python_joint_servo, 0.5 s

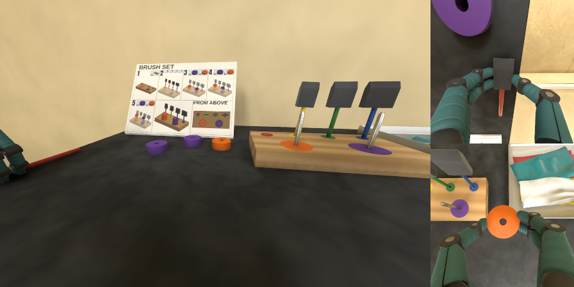R joints 94 132 -73 124 100 -56 115, 416 -486 175, 47 -4 -88, -9 -100 0, 48, tips 0 -32 145, 12 33 147, -12 32 146. L joints 97 106 -91 121 -90 60 117, 425 400 22, 15 -2 -99, 19 98 1, 27, tips 0 23 145, 12 -21 146, -12 -21 146. Torso joints 409. Base. Head 0 20. Camera 193 0 159, 94 0 -34, 0 -100 0
right.servo_j([1.638, 2.299, -1.273, 2.163, 1.748, -0.972, 2.002])
right.gripper.move(0.048)
right.move_thumb(0.000, -0.032, 0.145)
right.move_index(0.012, 0.033, 0.147)
right.move_middle(-0.012, 0.032, 0.146)
left.servo_j([1.699, 1.847, -1.580, 2.111, -1.568, 1.043, 2.037])
left.gripper.move(0.027)
left.move_thumb(0.000, 0.023, 0.145)
left.move_index(0.012, -0.021, 0.146)
left.move_middle(-0.012, -0.021, 0.146)
torso.move(0.409)
base.move(0.000, 0.000, 0.000)
head.move(0.001, 0.350)

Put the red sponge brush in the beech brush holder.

right.gripper.move(0.033)
right.move_thumb(0.000, -0.015, 0.141)
right.move_index(0.012, 0.018, 0.144)
right.move_middle(-0.012, 0.018, 0.143)
left.servo_j([1.783, 1.865, -1.466, 2.139, -1.493, 1.185, 1.895])
left.gripper.move(0.012)
left.move_thumb(0.000, 0.008, 0.139)
left.move_index(0.012, -0.009, 0.142)
left.move_middle(-0.012, -0.008, 0.143)
